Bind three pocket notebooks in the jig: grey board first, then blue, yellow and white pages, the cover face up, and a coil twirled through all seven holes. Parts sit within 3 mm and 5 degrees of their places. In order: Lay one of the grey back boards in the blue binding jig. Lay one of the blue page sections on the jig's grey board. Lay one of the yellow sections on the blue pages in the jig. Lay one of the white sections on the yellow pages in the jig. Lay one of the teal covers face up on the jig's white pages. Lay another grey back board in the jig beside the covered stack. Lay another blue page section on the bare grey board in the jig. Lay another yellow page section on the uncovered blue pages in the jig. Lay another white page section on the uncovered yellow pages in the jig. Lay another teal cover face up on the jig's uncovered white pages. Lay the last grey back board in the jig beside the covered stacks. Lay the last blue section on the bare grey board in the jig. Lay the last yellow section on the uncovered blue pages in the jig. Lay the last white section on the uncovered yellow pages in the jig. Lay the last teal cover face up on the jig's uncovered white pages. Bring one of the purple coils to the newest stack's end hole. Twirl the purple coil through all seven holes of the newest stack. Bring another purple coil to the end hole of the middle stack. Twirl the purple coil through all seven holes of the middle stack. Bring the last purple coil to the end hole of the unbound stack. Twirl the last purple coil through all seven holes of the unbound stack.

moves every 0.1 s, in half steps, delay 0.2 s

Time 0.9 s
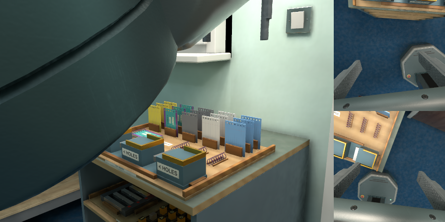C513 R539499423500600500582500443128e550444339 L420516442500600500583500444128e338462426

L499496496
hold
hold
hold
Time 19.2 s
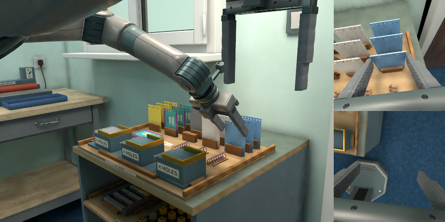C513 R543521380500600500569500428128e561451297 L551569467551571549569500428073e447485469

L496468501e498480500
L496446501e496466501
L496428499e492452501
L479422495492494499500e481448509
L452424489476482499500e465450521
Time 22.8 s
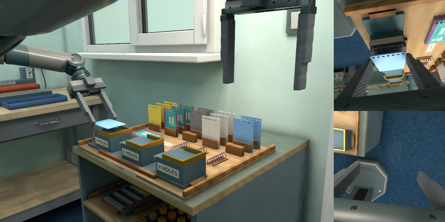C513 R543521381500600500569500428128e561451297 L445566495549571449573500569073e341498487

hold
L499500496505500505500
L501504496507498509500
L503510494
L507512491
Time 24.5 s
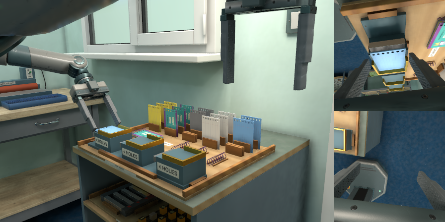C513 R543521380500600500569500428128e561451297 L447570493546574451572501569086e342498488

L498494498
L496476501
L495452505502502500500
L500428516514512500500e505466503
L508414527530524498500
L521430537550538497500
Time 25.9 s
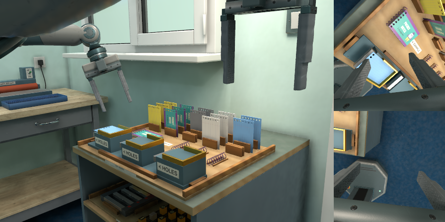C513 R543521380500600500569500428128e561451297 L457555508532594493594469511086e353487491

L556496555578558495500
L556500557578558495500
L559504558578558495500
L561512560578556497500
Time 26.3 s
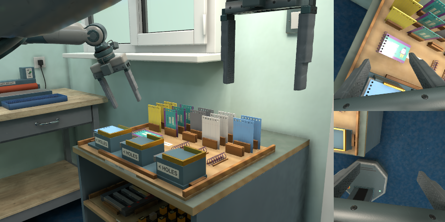C513 R543521380500600500569500428128e561451297 L465555517536591522590473467086e357486492

L565520560574554496500
L560528552556540496500e527532504
L546534540534526497500e535524505
L528524524
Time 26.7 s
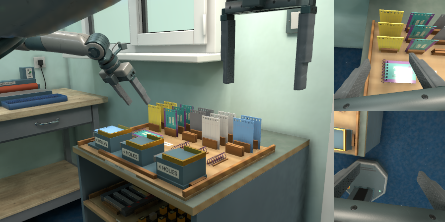C513 R543521380500600500569500428128e561451297 L475557527547576545574493433086e360491492

L514514512
hold
hold
hold
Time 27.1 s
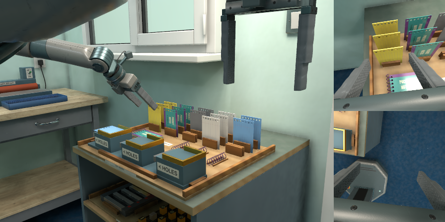C513 R543521380500600500569500428128e561452297 L480561532552571548568500427086e363492493

L498498498
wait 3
L498498498
hold
L498498500
hold
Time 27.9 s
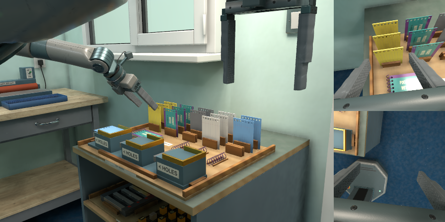C513 R543521380500600500569500428128e561452297 L480561532552571548569499427086e362493493

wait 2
L504506501502500500500
L511514507504500499500
L518524514504500497500
L523528517504498497500
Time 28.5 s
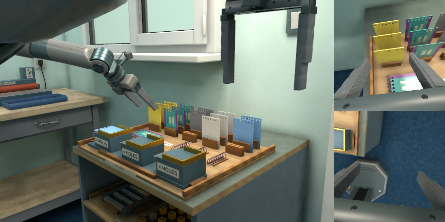C513 R543521380500600500569500428128e561452297 L480562532552570549569500427086e363493493

L523530517504498497500
L518526514
L511516509
hold
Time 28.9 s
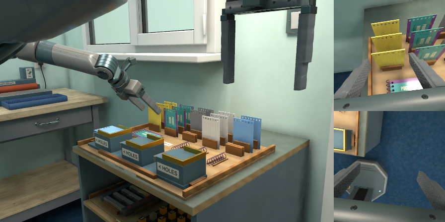C513 R543521380500600500569500428128e561452297 L484567536552569550569500428086e367496493

L502500500
hold
hold
L500496498502500500485
hold
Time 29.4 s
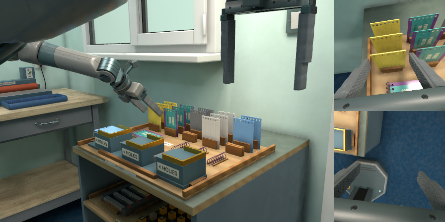C513 R543521380500600500569500428128e561452297 L485568536552569551569501428086e368497493

hold
hold
L500488498
L500468498
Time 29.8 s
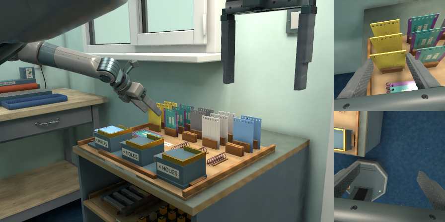C513 R543521380500600500569500428128e561452297 L485568536552568551569501428073e368497493

L500444498
L497426496498500498500e494462501
L486420484488492500500
L467422464470480500500
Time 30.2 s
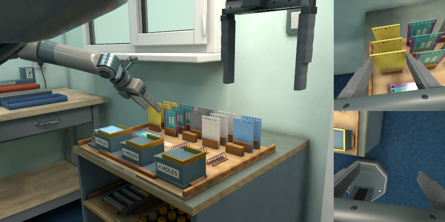C513 R543521380500600500569500428128e561452297 L485562536552568551569501428073e367494493

L448434443452468503500
L433446426436458503500
L428460419428450504500
L430472421422448505500e485470496
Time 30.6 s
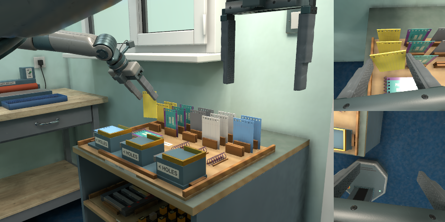C513 R543521380500600500569500428128e561451297 L478551529546578543579487440073e363487493

L435484424420446503500e485478496
L440492430420446503500
L442498433420446503500
L445504437420446503500
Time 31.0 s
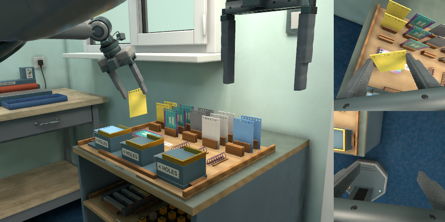C513 R543521380500600500569500428128e561452297 L468548518536592518592469475073e359483492

L445510441420446503500
L445518441420446503500
L446526445420446503500
L444534447422448503500
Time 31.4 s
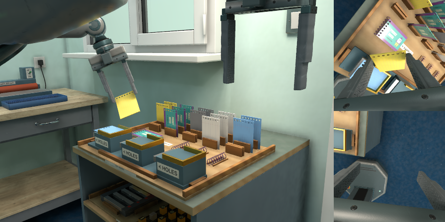C513 R543521380500600500569500428128e561452297 L459549508534593486593468518073e355486491

L442546449422448503500
L442558449426450502500
L447564455436456503500
L457560464452466503500
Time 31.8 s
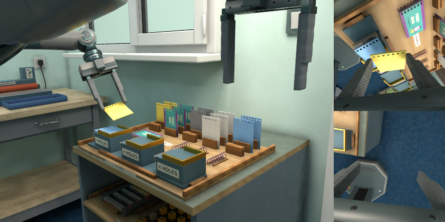C513 R543521380500600500569500428128e561452297 L450557500541581459583485555073e346493489

L472546474470478502500e481522493
L484526484e489508495
hold
L497502496
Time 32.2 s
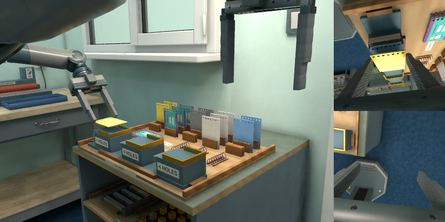C513 R543521381500600500569500428128e561452297 L445565495548571449573500568073e341497487

hold
hold
L500502498503502504500
L501506496505502507500
L505508493505502507500
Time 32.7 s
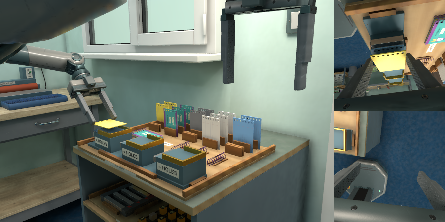C513 R543521381500600500569500428128e561452297 L444566495548571449573500569073e341497487

L507512489505502505500
L509514489
L508514487
L507512489
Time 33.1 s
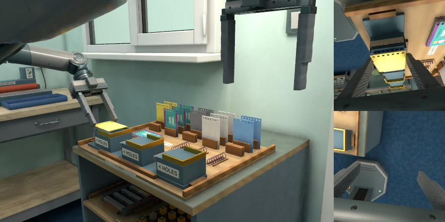C513 R543521380500600500569500428128e561452297 L445568494545574450573501568073e343497488

L505508491
hold
L501500496
hold
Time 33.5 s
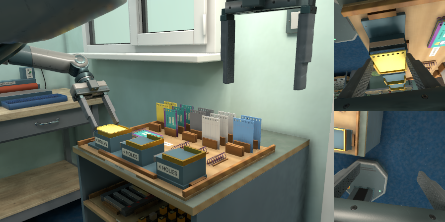C513 R543521381500600500569500428128e561452297 L446570493545574450574501568073e343498488

hold
hold
L500498498500500500512
hold
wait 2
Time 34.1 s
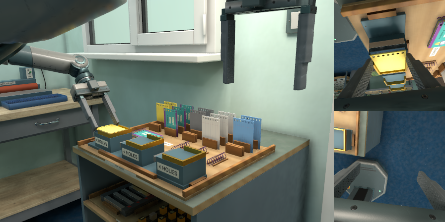C513 R543521380500600500569500428128e561452297 L447570493545574450574501568086e343498488

L500494498
L496476501
L498452502502500500500
L516426498514510500500
L541414490530522498500
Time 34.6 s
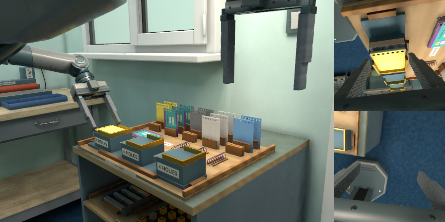C513 R543521381500600500569500428128e561452297 L446568493545574450574501568085e343497488

L576428477550536497500e564456521
L604456465564548497500e594454525
L621480459572554498500
L629488458576558497500
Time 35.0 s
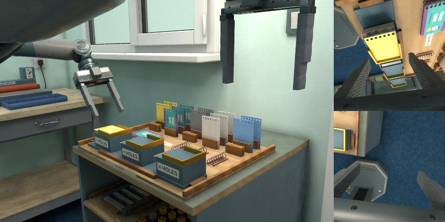C513 R543521380500600500569500428128e561452297 L453557492540582459581490557085e350491490

L630490460578558495500
L632488459578558495500
L632490461580558495500e648460502
L634492463580558495500e654462493
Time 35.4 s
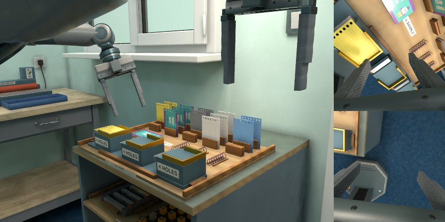C513 R543521380500600500569500428128e561452297 L474555486531594485594473520085e371485494

L637494467580558495500e659462482
L637496469578558495500
L636500473578560495500
L632506478578560495500
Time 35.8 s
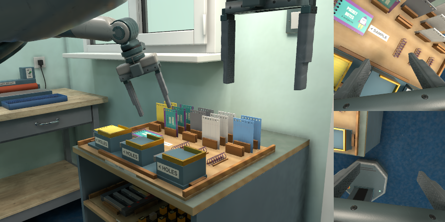C513 R543521380500600500569500428128e561452297 L496555481533593516593471477085e396478492

L631512484576558495500e635508457
L626520491572554494500e621520457
L603528502554540495500e592526465
L572532512532524498500
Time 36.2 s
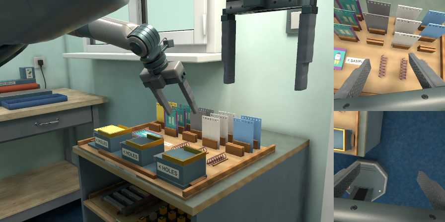C513 R543521380500600500569500428128e561452297 L517556478543580541579489439085e417478486

L538526515516510498500
hold
hold
hold
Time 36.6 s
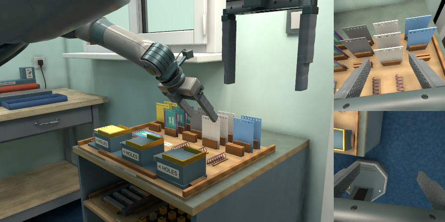C513 R543521380500600500569500428128e561452297 L529561479551571549569501428085e425482483

hold
hold
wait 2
L496498503
hold
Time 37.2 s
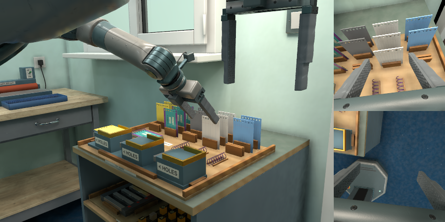C513 R543521380500600500569500428128e561452297 L530561479551570549569501428085e425482483

hold
hold
hold
L503506506
L510516511
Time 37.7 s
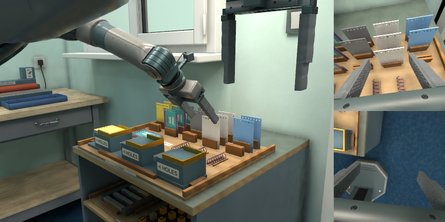C513 R543521380500600500569500428128e561452297 L529561480551570549569501428085e425482483

L516526516498500500500
L521532517
L521532519498500498500
L518526516
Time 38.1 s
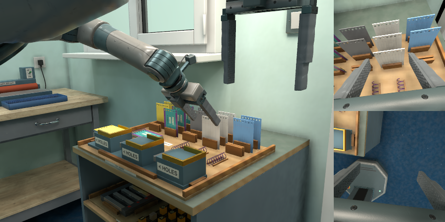C513 R543521380500600500569500428128e561452297 L532565482551571549569500428085e426485483

L512516511
hold
hold
hold
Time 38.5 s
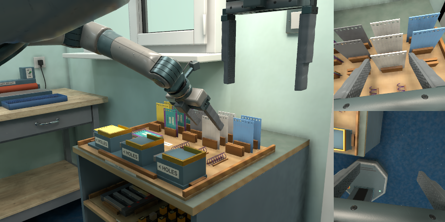C513 R543521380500600500569500428128e561452297 L534569484551571549569500428085e427488482

L498498500500500500486
hold
hold
hold
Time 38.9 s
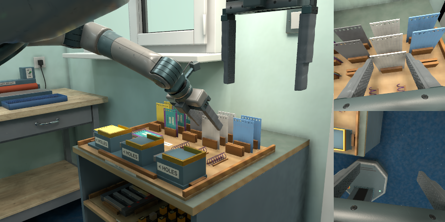C513 R543521380500600500569500428128e561452297 L535569484551571549569500428073e427488482

L496494499
L496478499
L498456498e496470501
L496434499e492454501
L489422495496498501500e488446502
L464420487480486501500e473446508
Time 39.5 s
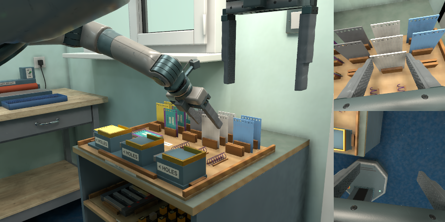C513 R543521380500600500569500428128e561452297 L535565484551571549569500428073e427484482

L432428477460472502500e452450517
L401440471442458502500
L379452474430450502500
L365466484424446503500
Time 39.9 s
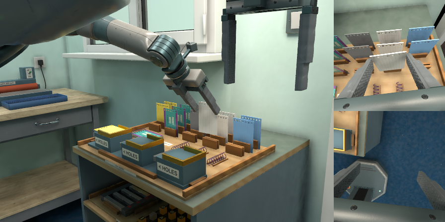C513 R543521380500600500569500428128e561452297 L529553482547577544575491435073e420476485

L360480497420446503500
L358492512420444503500e362518535
L358500522418444503500
L356504528420444503500
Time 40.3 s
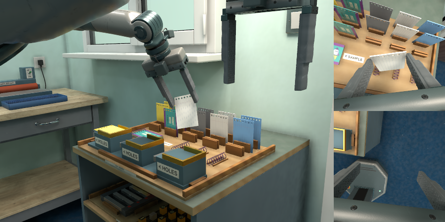C513 R543521380500600500569500428128e561452297 L508548480537590521590471467073e399476491

L355510532418444503500
L355518534420444503500
L354526538420444503500
L354534540420444503500
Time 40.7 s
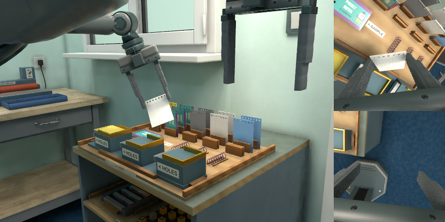C513 R543521380500600500569500428128e561452297 L485549484534593490594467510073e374483494

L354542542422444503500e366556478
L360554540428448504500e386550476
L372560536436454503500e399544472
L397558526452466503500e430540477
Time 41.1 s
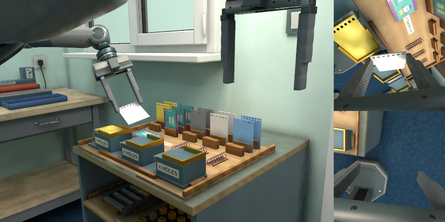C513 R543521380500600500569500428128e561452297 L462555491541583462584482550073e351492491

L426548518468478500500e455528484
L457532508482488500500
hold
hold
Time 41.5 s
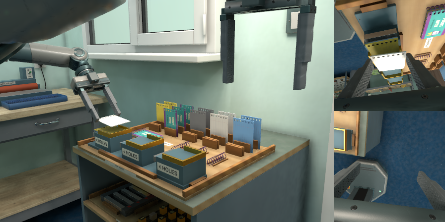C513 R543521381500600500569500428128e561452297 L446564495549572450573498568073e341497487

hold
hold
hold
hold
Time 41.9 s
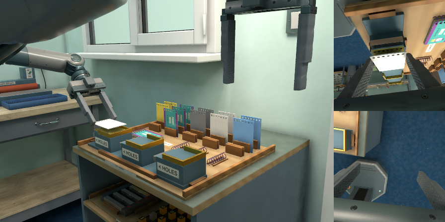C513 R543521381500600500569500428128e561452297 L444566496549570449572500569073e340498487

L501496496
L503496494
hold
hold
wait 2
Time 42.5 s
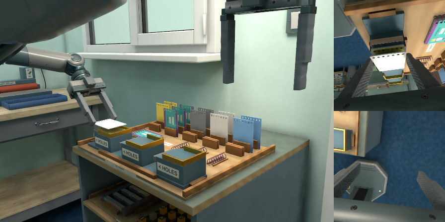C513 R543521380500600500569500428128e561452297 L445566495549571449572500569073e340498487

L500500498505500503500
L501504496507500507500
L503506494507500507500
L507508489
L508510487
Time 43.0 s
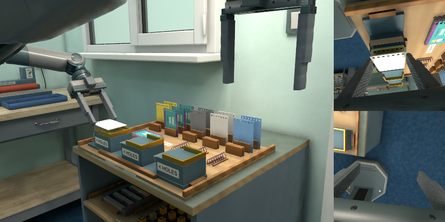C513 R543521381500600500569500428128e561452297 L445567495547573451572500569073e341497487

L508512487
L507510489
L507506491
hold
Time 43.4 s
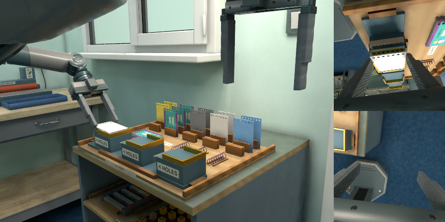C513 R543521381500600500569500428128e561452297 L446569493547574451572500569073e342498487

hold
hold
hold
L500498498500500500512
hold
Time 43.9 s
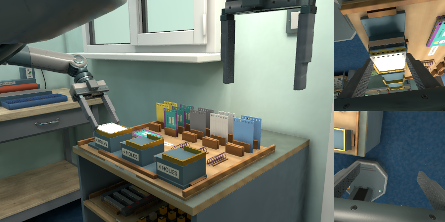C513 R543521380500600500569500428128e561452297 L447569493546574451572500569073e342498488

hold
hold
L498486498
L494466501
L499440506508506501500
